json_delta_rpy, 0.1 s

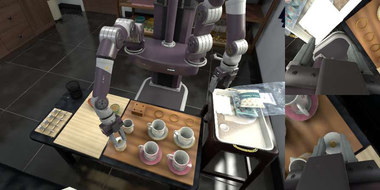R 603 -62 83, 21 41 -88, 89 -45 0, 36. L 231 333 223, 0 0 -100, 65 -76 0, 78. Base. Camera 937 179 822, -64 -23 -73, -33 94 -1

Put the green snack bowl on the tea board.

{"right": {"position": {"x": -1.1, "y": -0.7, "z": 0.8}}}
